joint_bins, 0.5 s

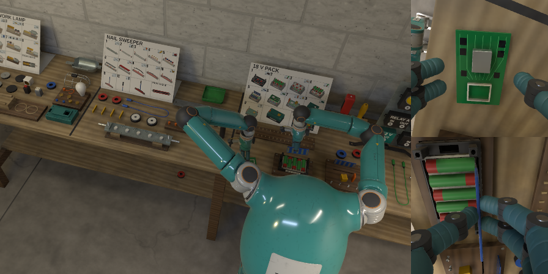R joints 115 31 -72 97 -84 100 -90, 420 27 123, 6 -13 -99, 100 1 5, 0, tips 0 -9 145, 12 7 146, -12 7 146. L joints 127 91 -113 137 -83 68 81, 348 263 59, 0 -1 -100, 96 28 0, 66, tips 0 42 143, 12 -41 143, -12 -40 142. Torso joints 437. Base. Camera -785 262 1485, 64 11 -76, 23 -97 6

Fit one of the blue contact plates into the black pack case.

125 126 126 121 128 128 121 0 128 128 128 128 128 128 128 128 128 128 128 128 128 128 128 128 119 128 127 127 128 130 126 128 129 126 128 128 128 128
